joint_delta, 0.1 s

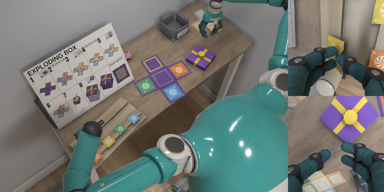R joints 139 82 -119 97 112 -74 -31, 522 -332 910, -1 0 -100, 43 90 -1, 16, tips 0 -17 145, 12 16 146, -12 16 146. L joints 108 121 -101 137 -111 55 -117, 397 422 842, 36 10 -93, -90 -22 -38, 0, tips 0 7 145, 12 -6 146, -12 -6 146. Torso joints 388. Base. Camera -162 503 2021, 43 -29 -85, -56 -83 0

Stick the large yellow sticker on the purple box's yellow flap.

R500500500500500500500501t500499500i500500500m500500500 L509511520504529519482500t500495498i500504498m500504498 B500500500
